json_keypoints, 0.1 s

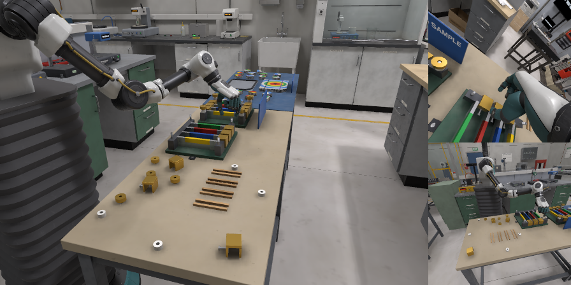R 526 -495 974, 0 1 -100, 26 -96 -1, 27, tips 15 17 124, 15 76 125, 7 43 74, -10 40 66, -21 39 60. Base. Camera -465 -1043 1381, 77 48 -43, 53 -85 -1
{"arm": {"points": [526.1, -496.7, 1093.7, 520.1, -472.4, 974.0, 532.6, -518.0, 973.5], "thumb": [15.2, 17.2, 124.4], "index": [15.3, 75.9, 125.4], "middle": [6.6, 43.0, 73.9], "ring": [-9.9, 40.0, 66.1], "little": [-21.5, 38.9, 59.7]}, "base": [0.0, 0.0, 0.000]}

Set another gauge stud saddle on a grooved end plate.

{"arm": {"points": [527.0, -495.8, 1093.7, 521.1, -471.4, 973.9, 533.6, -517.1, 973.4], "thumb": [14.8, 16.6, 124.4], "index": [15.3, 75.8, 125.4], "middle": [6.6, 43.1, 74.0], "ring": [-9.9, 40.0, 65.9], "little": [-21.3, 38.7, 59.9]}, "base": [-6.2, -7.3, -0.035]}
